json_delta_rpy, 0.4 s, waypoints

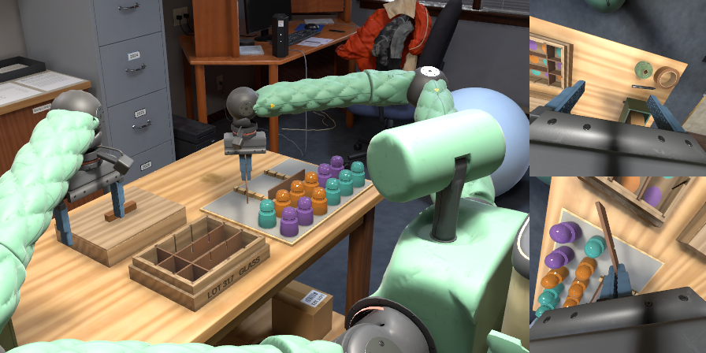R 725 -326 153, 0 -1 -100, 78 63 -1, 3. L 610 277 326, 0 0 -100, 0 100 0, 110. Base. Camera -214 875 883, 53 -73 -43, -81 -58 -2

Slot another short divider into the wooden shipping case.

{"right": {"position": {"x": -20.3, "y": 128.4, "z": -0.2}, "rotation": {"roll": 0.2, "pitch": -0.1, "yaw": 25.6}, "grip": 0.00}, "left": {"position": {"x": -0.1, "y": 0.8, "z": -0.4}}}
